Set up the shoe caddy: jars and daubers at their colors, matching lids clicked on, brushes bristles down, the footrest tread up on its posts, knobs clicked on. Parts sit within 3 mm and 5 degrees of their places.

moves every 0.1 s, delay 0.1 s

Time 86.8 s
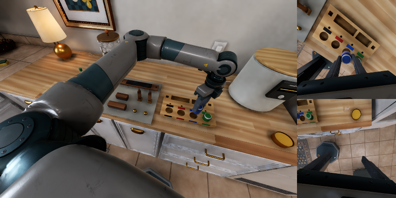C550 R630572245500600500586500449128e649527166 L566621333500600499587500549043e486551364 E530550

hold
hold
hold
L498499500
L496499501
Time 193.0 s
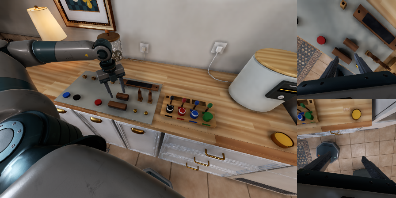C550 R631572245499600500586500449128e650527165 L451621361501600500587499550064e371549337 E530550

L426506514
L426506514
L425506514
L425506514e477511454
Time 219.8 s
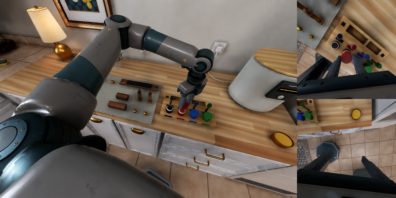C550 R630573245500600500586500449128e649527165 L548623338500600500587500549044e470540369 E530550

L499529500
L498520500
L498514499
hold
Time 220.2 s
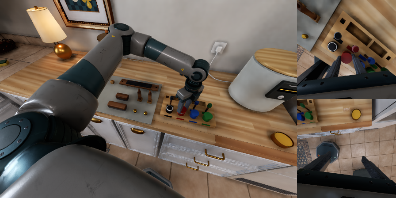C550 R630573245500600500586500449128e649527165 L548632338500600500587500549044e471547369 E530550

L499504499
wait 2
L498503500
L498506500e501501500
L498509500
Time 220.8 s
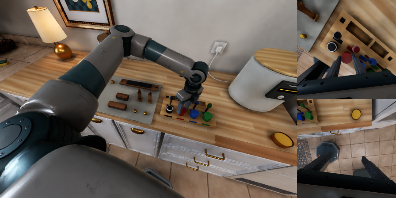C550 R630573245500600500586500449128e649527165 L548634338500600500587500549044e471548369 E530550

L498510500
L498510499
hold
L498510499500500500500
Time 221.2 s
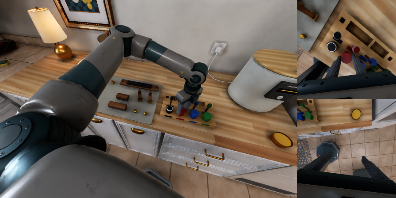C550 R630573245500600500586500449128e650527166 L549635339500600500587500549044e471548369 E530550

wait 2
L498503499
L498496499
L498490499
L498485499
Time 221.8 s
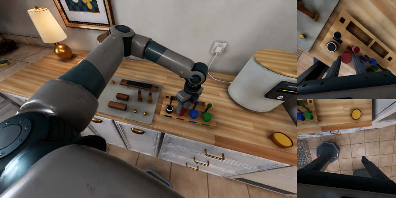C550 R630573245499600500586500449128e650527165 L549634338500600500587500549044e471548369 E530550

L498483499
L498486499
hold
L499495500
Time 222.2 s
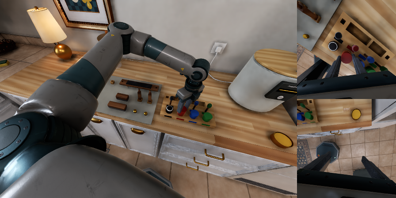C550 R630573245500600500586500449128e650527165 L548630338500600500587500549044e471546369 E530550

hold
hold
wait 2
L498505499
L498510500
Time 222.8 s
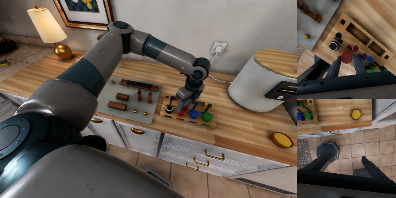C550 R630573245500600500586500449128e649527165 L548629338500600500587500549044e471545369 E530550

L498514500
L499514500
L499510499
hold
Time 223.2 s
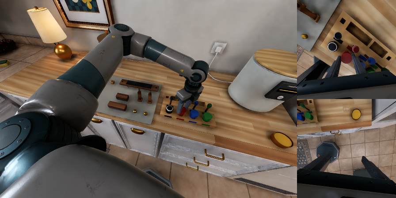C550 R630573245500600500586500449128e649527165 L548633338500600500587500549044e471547369 E530550

hold
hold
hold
L498500500500500500520
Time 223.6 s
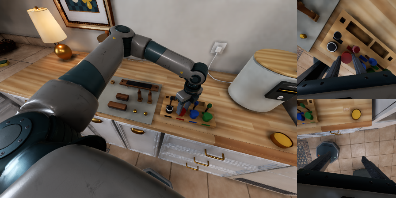C550 R630573245500600500586500449128e650527165 L548635338500600500587500549044e471548369 E530550

hold
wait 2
L499498499
L499491499
L499482499
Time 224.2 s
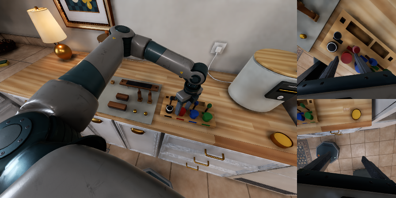C550 R630573245500600500586500449128e649527165 L548635338500600500587500549064e471548369 E530550

L499469500
L498460500
L493459501
L485463502e485477500
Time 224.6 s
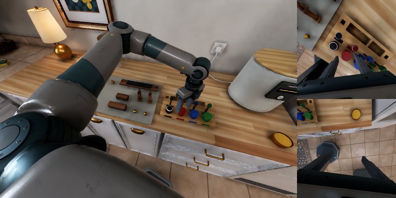C550 R630573245500600500586500449128e649527165 L548627338500600500587500549064e470544369 E530550

L469473506e470481502
L453482510
L438491514
L429498515
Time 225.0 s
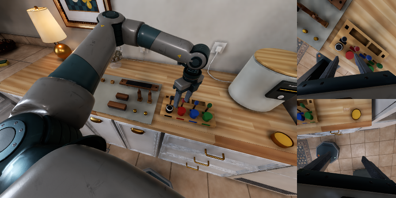C550 R630573245499600500586500449128e649527165 L541617340500600500587500549064e462536369 E530550

L425501516
L425503515e421505495
L425504515e420505490
L425504515e421505484
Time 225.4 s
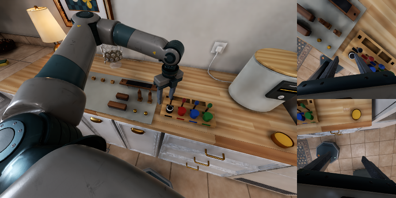C550 R630572245500600500586500449128e650527165 L519616345501600500587499549064e438538370 E530550

L424504515
L424504515
L424504515
L424504515
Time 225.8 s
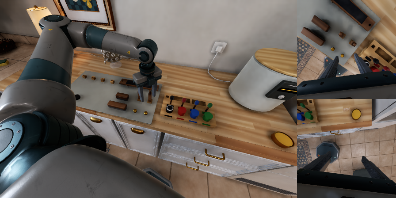C550 R630572245499600500586500449128e650527165 L493617351501600500587499549064e405541361 E530550

L424505514e425512458
L425506514e429513454
L425507514e433514450
L425507514e438516447
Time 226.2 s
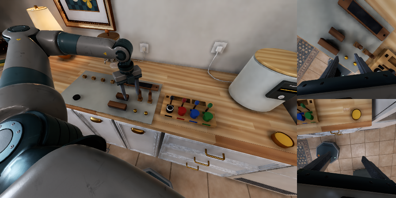C550 R631572245499600500586500449128e650527165 L472619355501600500587499549064e387544351 E530550

L425508513e444516445
L425507514
L425507514
L425507513
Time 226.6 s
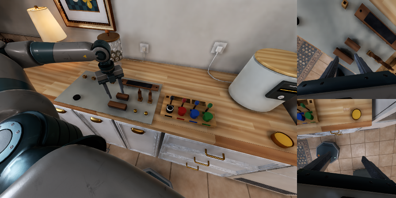C550 R631572245499600500586500449128e650527165 L449622360501600500587499549064e368550333 E530550

L425507513
L425507513
L425507513e476514452
L425507512e480511457
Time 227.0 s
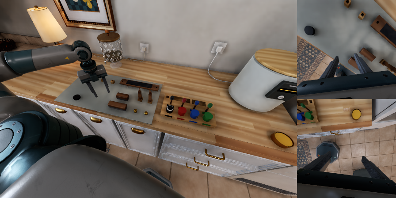C550 R631572245500600500586500449128e650527166 L425624365501600500587499549064e355554316 E530550

L425507512e484511461
L425508512e486508464
L425508512e489506469
L427509512e492506475
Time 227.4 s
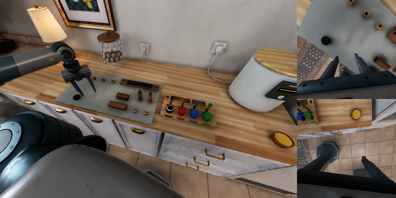C550 R631572245500600500586500449128e650527166 L402627370501600500587499549064e349558302 E530550

L433511511e494503481
L443515510e497504489
L460517506
L476516504
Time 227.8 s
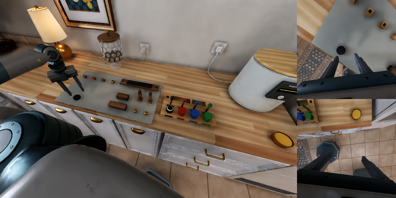C550 R631573245500600500586500449128e651527166 L380631374501600500587499549064e347559295 E530550

L489511501
hold
hold
L500500499
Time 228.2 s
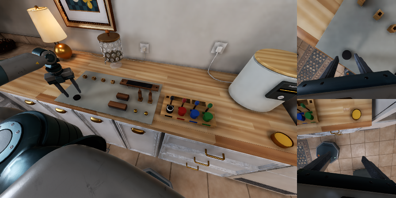C550 R631573245500600499586500449128e650527166 L374635375500600500587500549064e347560294 E530550

hold
hold
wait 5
L502499498
hold
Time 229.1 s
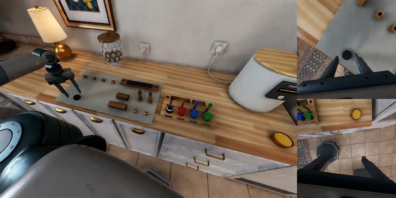C550 R631573245500600500586500449128e650527166 L374636375500600500587500549064e347560294 E530550

hold
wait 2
L500504499
L500510499
L500518499
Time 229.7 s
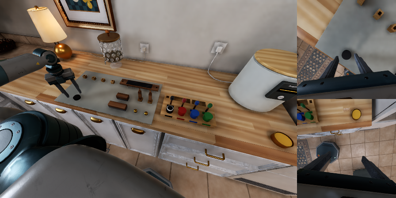C550 R631573245500600500586500449128e650527166 L374636375500600500587500550064e347560294 E530550

L500522499
L501521499
L500517499
L500510499
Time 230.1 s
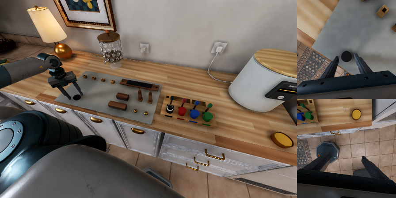C550 R631573245500600500586500449128e650527166 L374642374500600500587500550064e347559295 E530550

hold
hold
hold
L500499499500500500460
L500499499500500500460
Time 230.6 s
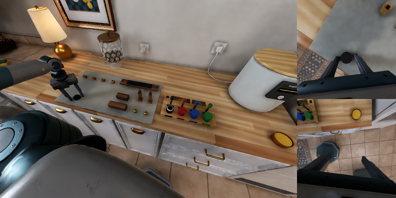C550 R631573245500600500586500449128e650527166 L374645374500600500587500549064e347559296 E530550

L500499499500500500460
L500499499500500500490
L500497499500500500490
L500491499500500500490
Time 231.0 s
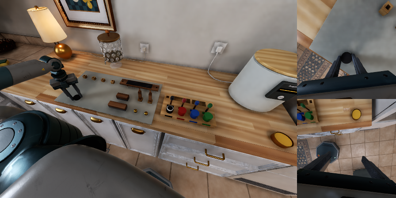C550 R631573245500600500586500449128e650527166 L374645374500600500587500549044e347559296 E530550

L501483499e500503499
L504474498
L510469497
L525468495
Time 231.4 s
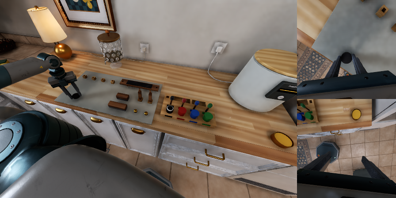C550 R631573245500600499586500449128e651527166 L375640374500600500587500550044e347560295 E530550

L542471492
L558477490e505499516
L567482488
L570486486
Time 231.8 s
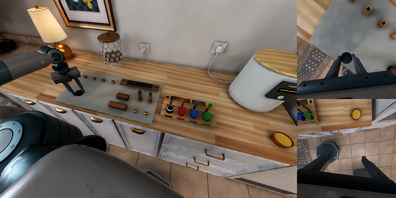C550 R631573245500600499586500449128e651527166 L388631372500600500587500550044e348559297 E530550

L572488486
L572489485
L573488485
L573488486
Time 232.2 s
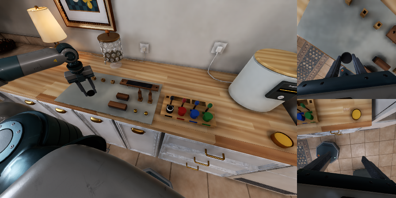C550 R631573245500600499586500449128e650527166 L410628368499600500587500550044e351557306 E530550

L573488485
L573489485
L572488485
L572488485
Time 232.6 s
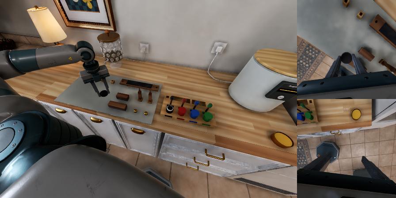C550 R631573245500600499586500449128e650527166 L433624364499600500587500550044e358553320 E530550

L572488485e546484555
L572488484e550481555
L572488485
L572488484
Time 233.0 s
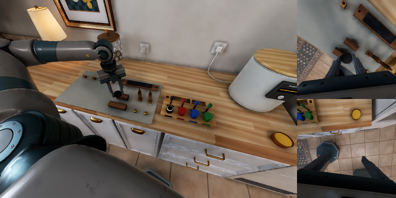C550 R631573245500600499586500449128e650527165 L456620359500600500587500550044e372548338 E530550

L572488484
L572488484e571482546
L572489484e572481541
L572489484
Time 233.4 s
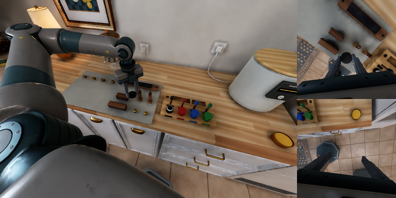C550 R631573245500600499586500449128e650527165 L479617355499600500587501550044e392543354 E530550

L572490483
L572491483
L572492483e578490522
L572494483e578490517
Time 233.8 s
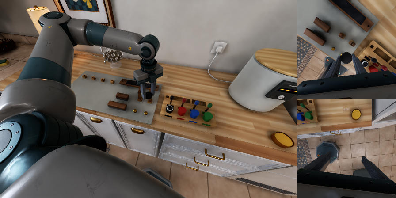C550 R630572245500600499586500449128e650527165 L502614350499600500587501550044e416537365 E530550

L570495484e578490511
L563500485
L554506487
L537511491
